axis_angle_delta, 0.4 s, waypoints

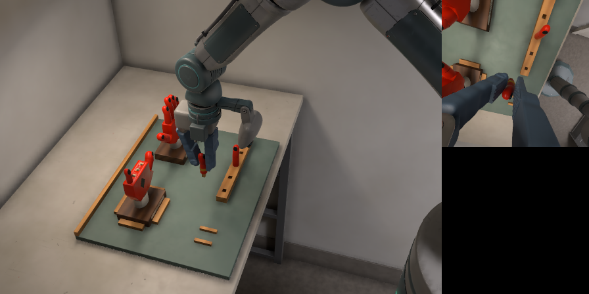R 620 -96 129, -1 0 -100, -99 -12 1, 15. Camera 213 618 902, 35 -66 -66, -90 -44 -3

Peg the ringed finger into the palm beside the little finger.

position: 7.8 6.2 5.4; rotation: 0.25 -0.96 0.09 0.6; gripper: 0.0
